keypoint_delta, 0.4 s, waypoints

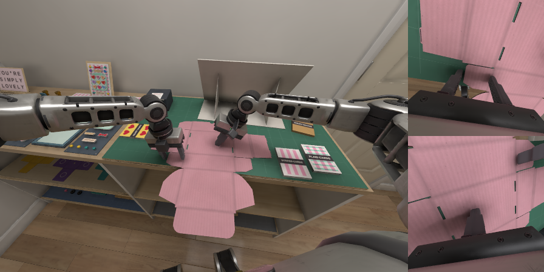R 59 412 377, -38 92 4, -92 -39 9, 0. L -115 411 308, 11 99 -1, 99 -11 -10, 61. Base. Head -14 45. Camera 436, 0 71 71, 100 0 0

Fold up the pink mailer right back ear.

R495515502502500498502500498 L511497500495501501504500500 B500500500 E501500
